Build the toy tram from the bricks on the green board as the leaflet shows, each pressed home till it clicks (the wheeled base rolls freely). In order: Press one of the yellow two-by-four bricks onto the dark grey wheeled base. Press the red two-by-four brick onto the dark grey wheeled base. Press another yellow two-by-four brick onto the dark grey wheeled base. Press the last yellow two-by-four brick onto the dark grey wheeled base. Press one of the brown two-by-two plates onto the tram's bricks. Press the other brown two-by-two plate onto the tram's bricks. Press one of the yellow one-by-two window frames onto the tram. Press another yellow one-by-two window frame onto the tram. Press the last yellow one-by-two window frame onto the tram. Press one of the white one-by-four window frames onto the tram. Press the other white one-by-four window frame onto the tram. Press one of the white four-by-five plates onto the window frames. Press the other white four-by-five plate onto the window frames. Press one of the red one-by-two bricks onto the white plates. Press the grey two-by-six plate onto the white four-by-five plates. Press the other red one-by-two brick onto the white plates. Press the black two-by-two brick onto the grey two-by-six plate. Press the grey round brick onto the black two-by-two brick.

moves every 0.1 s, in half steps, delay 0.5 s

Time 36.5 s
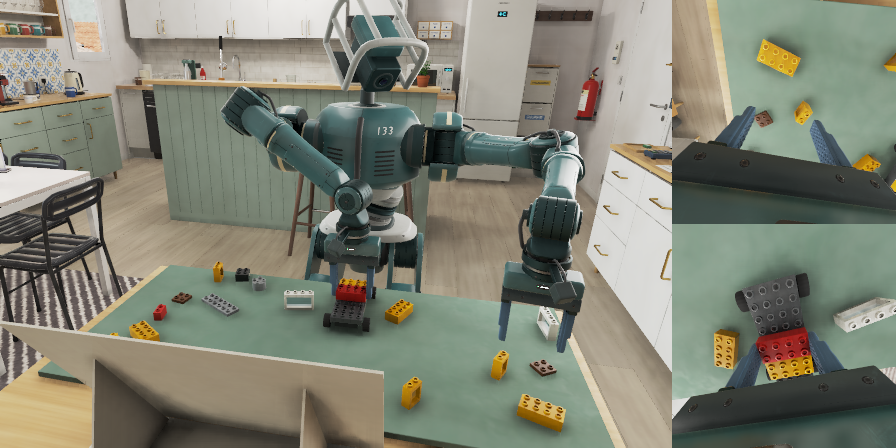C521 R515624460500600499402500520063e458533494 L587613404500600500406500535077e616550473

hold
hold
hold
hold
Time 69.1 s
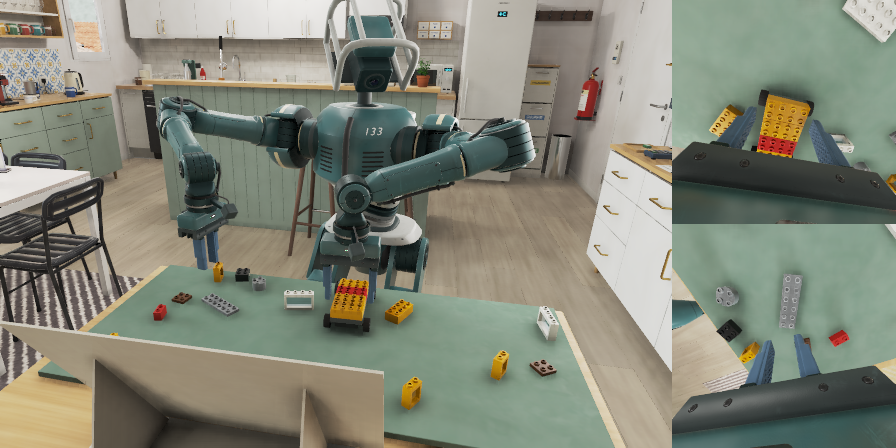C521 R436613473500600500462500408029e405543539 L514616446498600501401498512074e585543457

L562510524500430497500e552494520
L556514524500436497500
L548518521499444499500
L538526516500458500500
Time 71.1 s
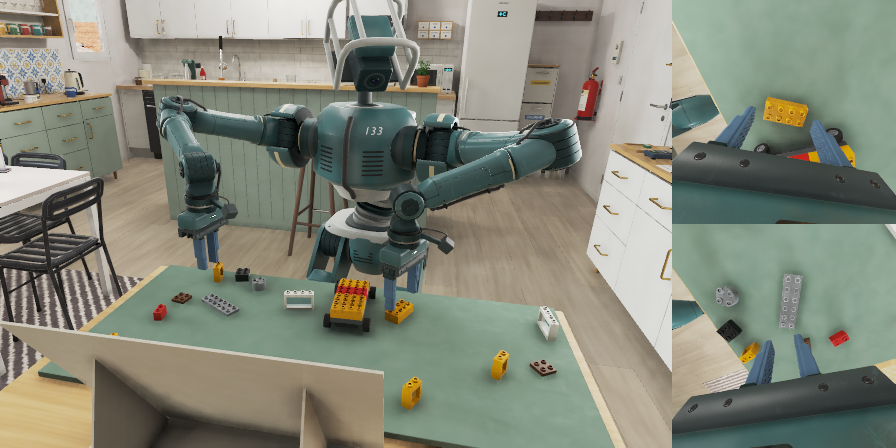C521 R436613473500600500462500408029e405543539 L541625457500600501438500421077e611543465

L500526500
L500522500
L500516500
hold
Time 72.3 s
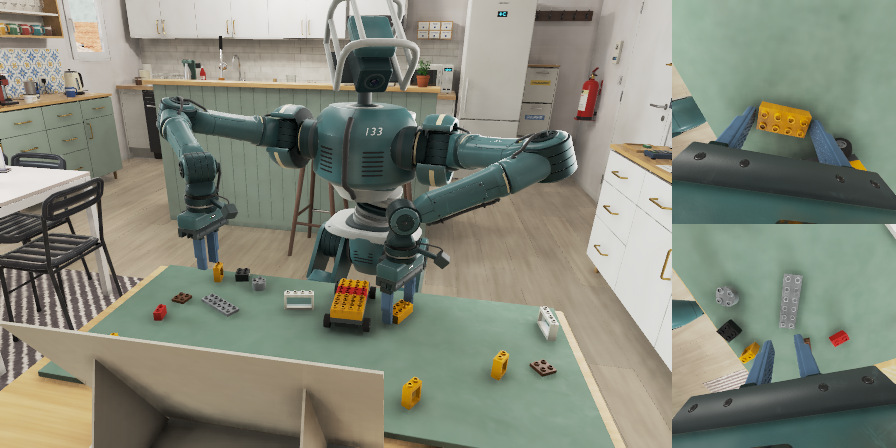C521 R436613473500600500462500408029e405543539 L540633457500600499439500421071e608549462

hold
L500490500
L500480500
L499464501500502500500
L497452503501506499500
L490448510501520499500
L480450519500534500500
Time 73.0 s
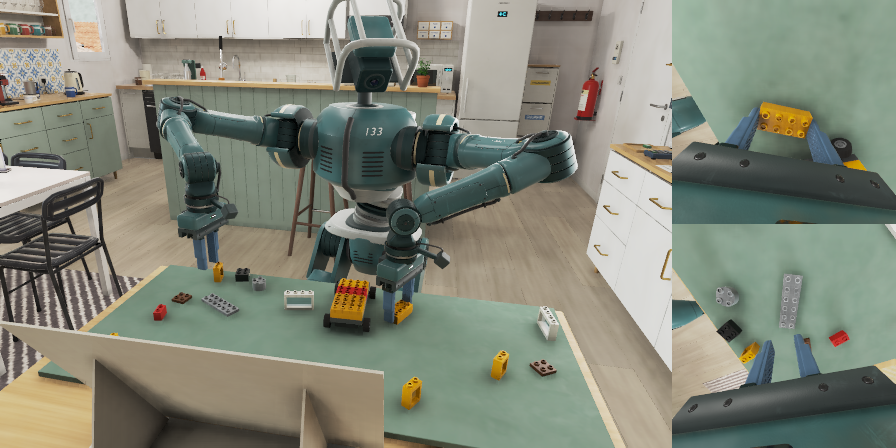C521 R436613473500600500462500408029e405543539 L540633457500600500439500421063e608549462

L468452528500550500500e477470497
L460454536501562499500
L454458541501568499500
L451464544503568500500
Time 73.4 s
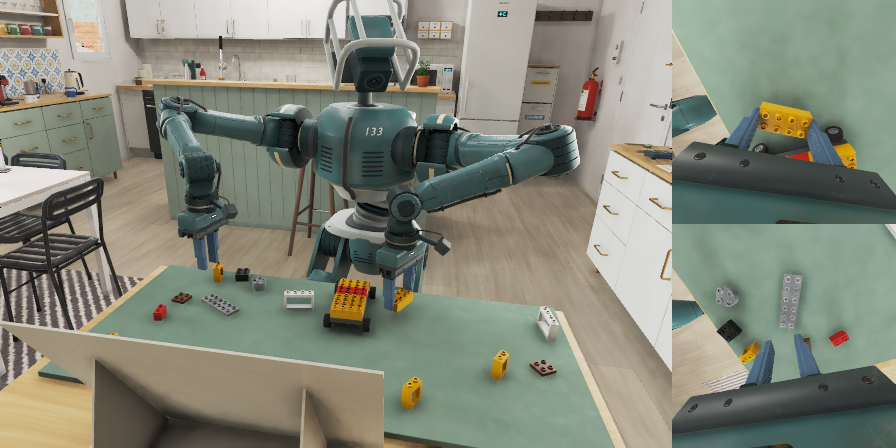C521 R436613473500600500462500408029e405543539 L539624457500600500436500423063e610546464

L451472544501566501500
L454482544501560501500
L460496539501550501500
L467510532503540500500e455498490
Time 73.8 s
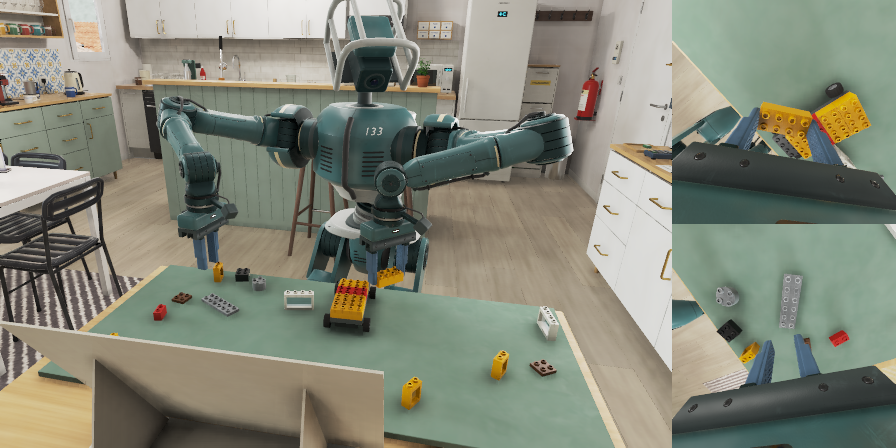C521 R436613473500600500462500408029e405543539 L532614464501600499411500454063e605540463

L478526521500526500500e465504492
L487538512500514500500e475512491
L496536504
L499526501
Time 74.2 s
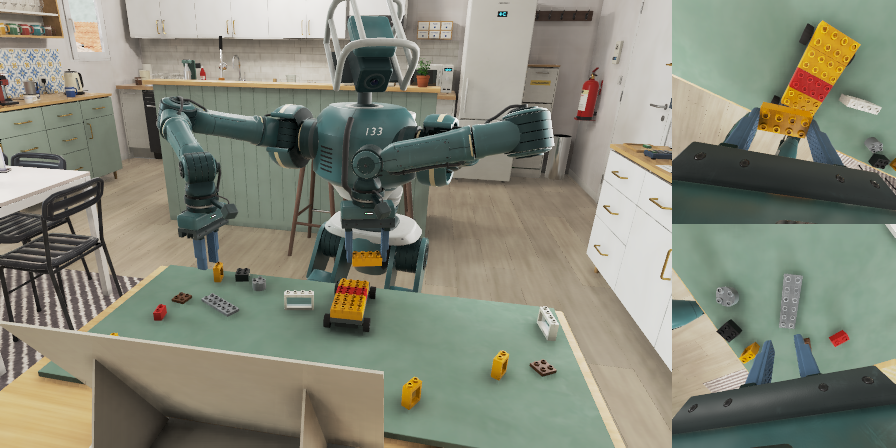C521 R436613473500600500462500408029e405543539 L522609473500600500400500499063e595537460

L500514500
hold
hold
hold
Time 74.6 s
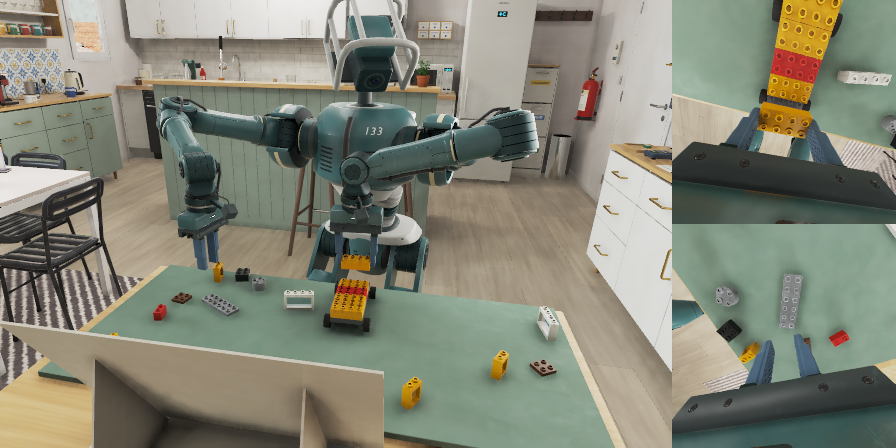C521 R436613473500600500462500408029e405543539 L518615477500600500401500516063e587538458

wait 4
L500502500499502501500
L501502501
L503504500499500501500
L503508500
L500516500
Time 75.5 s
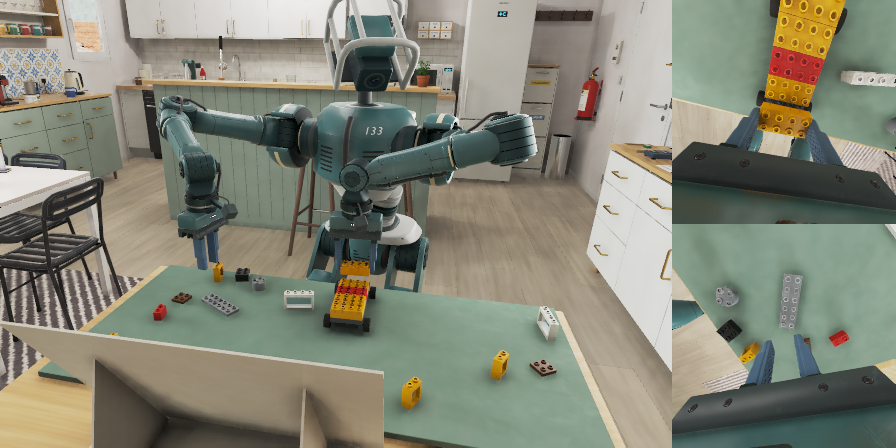C521 R436613473500600500462500408029e405543539 L517617477500600500401500516062e586540458

L499520501
L500520500
L500516500
L499512499
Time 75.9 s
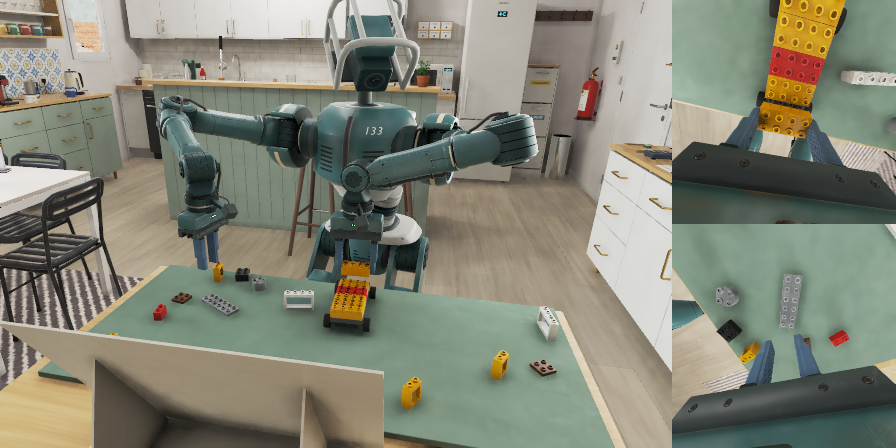C521 R436613473500600500462500408029e405543539 L518618477499600499401499517062e587540458

L497506497
L499502496500502500500
L499502496
L500506497
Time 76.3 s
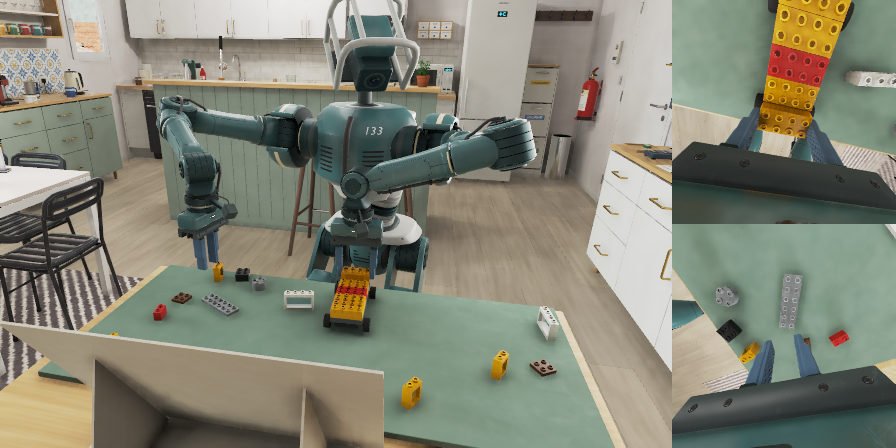C521 R436613473500600500462500408029e405543539 L518622477499600499401499517062e586542457

L503506500500496500500
hold
L501504501500500500500
L499504501500504500500
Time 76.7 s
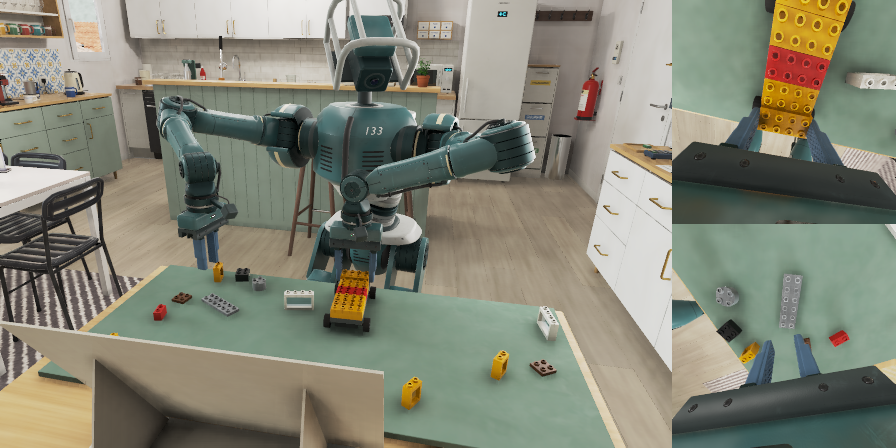C521 R436613473500600500462500408029e405543539 L517623477499600499402499517062e585543457

hold
L500506500500500500500
L500512500
L501520501
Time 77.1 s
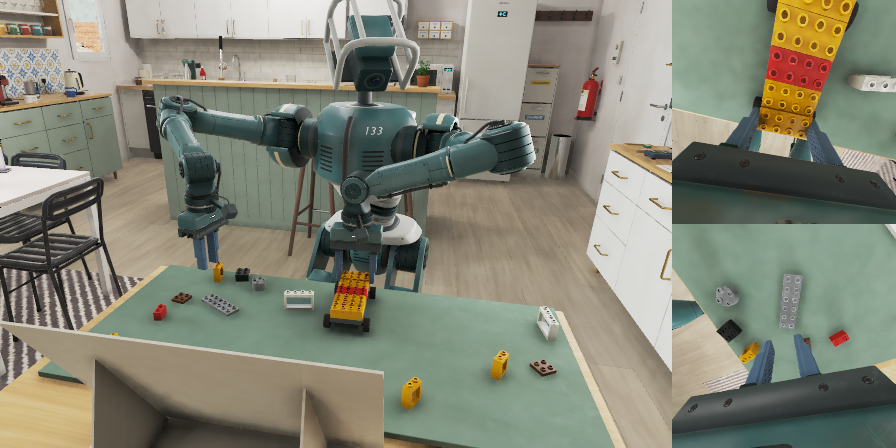C521 R436613473500600500462500408029e405543539 L518624477499600499401499516062e585544457

L500528503
L500534503
hold
hold
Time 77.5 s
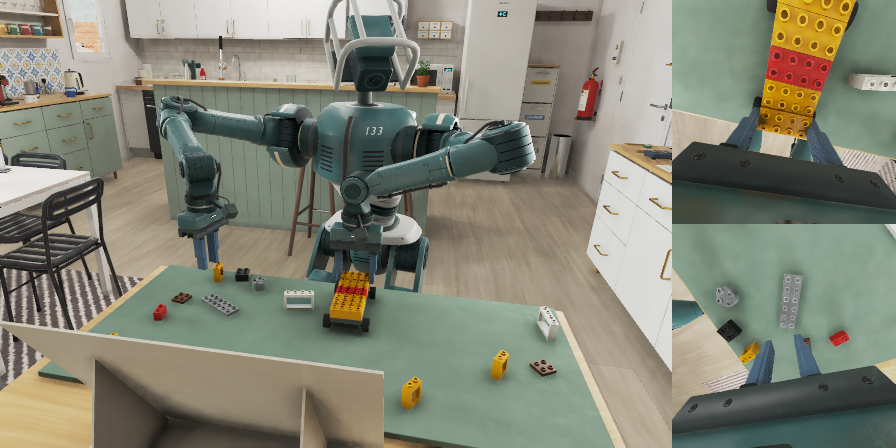C521 R436613473500600500462500408029e405543539 L518624477499600499401499517062e585544457

L500520500
L501510501
L500506500
L500502500
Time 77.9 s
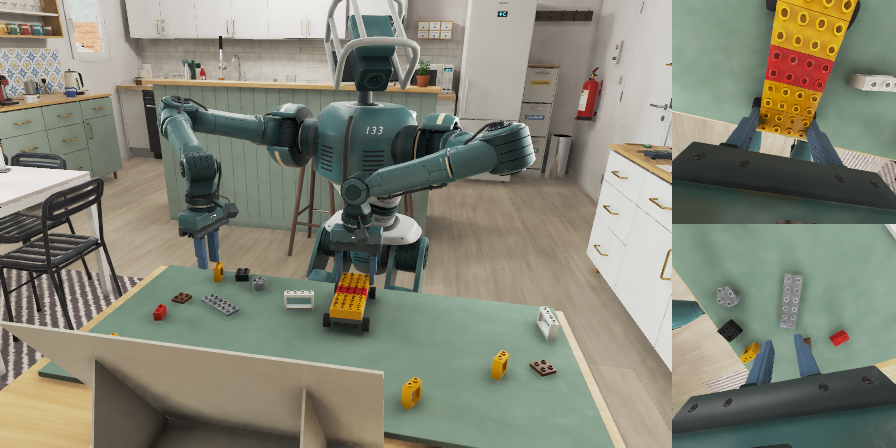C521 R436612473500600500462500408029e405543539 L518625477499600498401499517062e585544456

L500500500
hold
hold
L501500501500500500512
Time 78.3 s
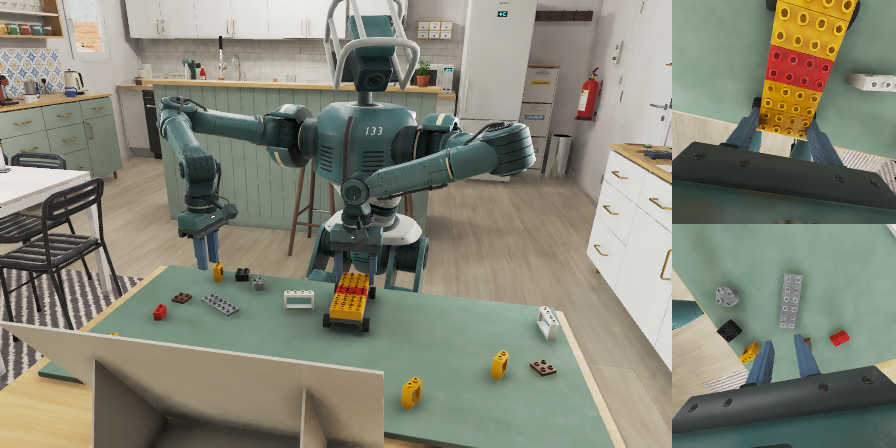C521 R436613473500600500462500408029e405543539 L518625477499600499401499517062e585544456

hold
L500502500
hold
R497498500 L500496500
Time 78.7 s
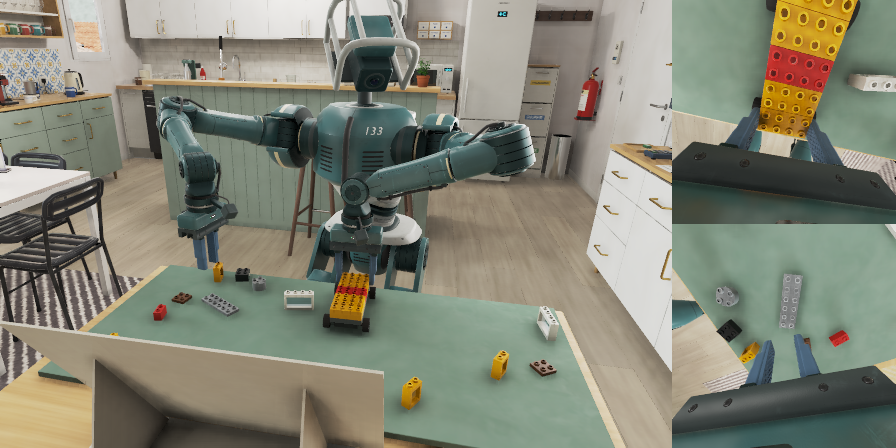C521 R436613473500600500462500408029e405543539 L518625477499600499401499517062e585544456

R493494498 L500486500
R480498500 L500474500e506480506
R465512498 L501462499
R448530495 L509456492500502500500
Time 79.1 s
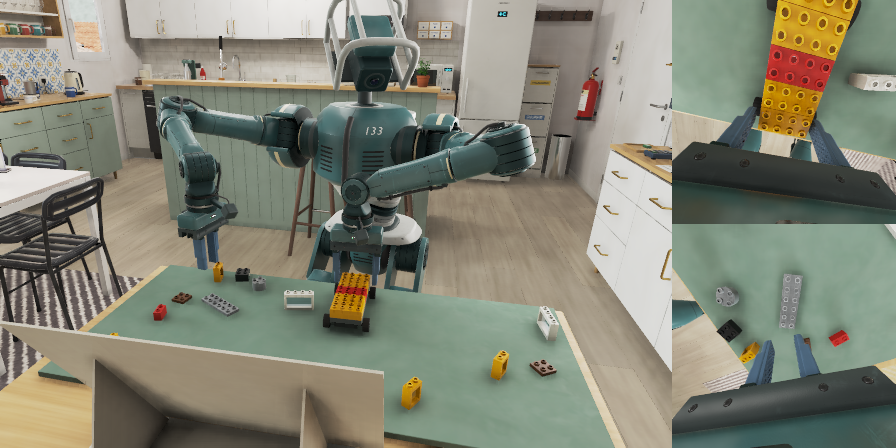C521 R436613473500600500462500408029e405543539 L518625477499600499401499517074e586544456

R439544494 L520462478500504500500
R444550496 L539472463501512499460
R462550498 L553482449501522499460
R479542498 L565490438501534499461
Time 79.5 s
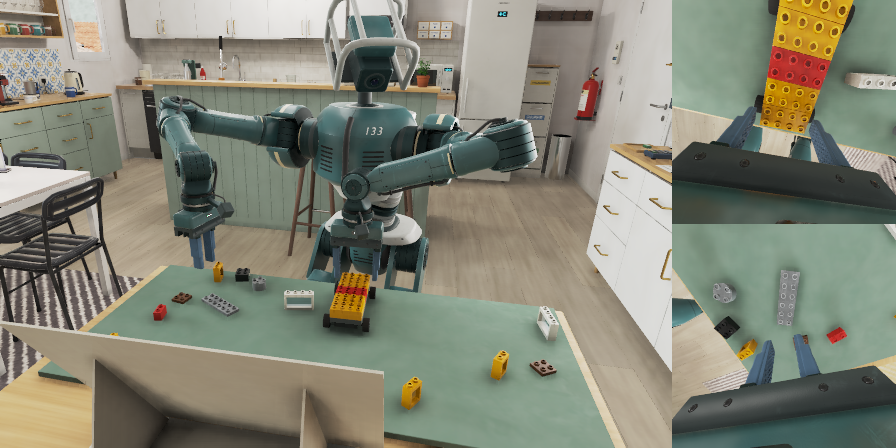C521 R433612473500600500462500408029e405543540 L518621477499600499401499517074e586543457

R493530498 L574496430501544499500
R499518499 L578500425501548499500e579518530
R501508499 L579502427501550499500
L578500425500552500500
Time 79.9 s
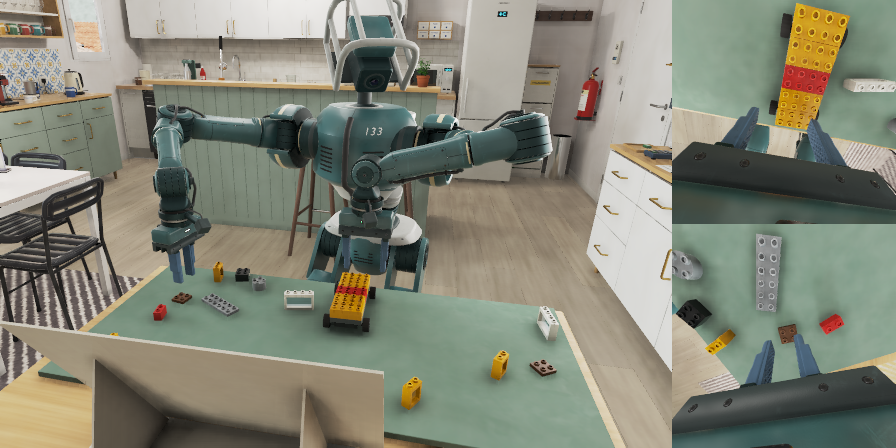C521 R421622471501600500461501408029e403548541 L524613471499600499403499523064e594540459

L578502425499550499500
L578502425500550497500
L577500427501550499500
L575500428500548500500
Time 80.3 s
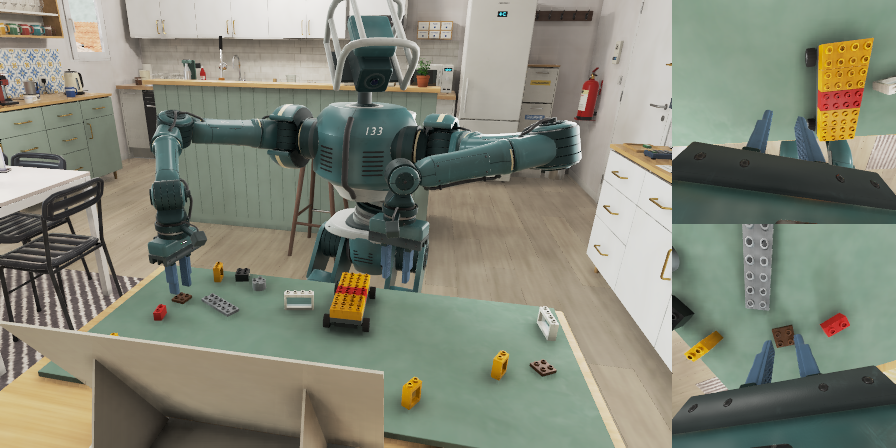C521 R419627471500600500462500408029e402551541 L540613456499600500415499552029e611544465

L572500431500542500500e517504515
L562500441500532500500
L551500449499520499500
L539502463499510499500
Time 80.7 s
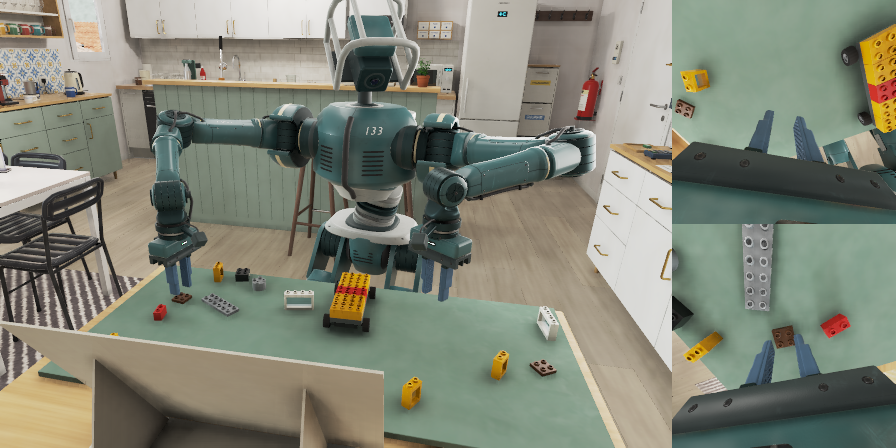C521 R420627471500600500462500408029e402551541 L557613440500600500440500580029e623549471

L526500475
L513500488
L506500494
hold
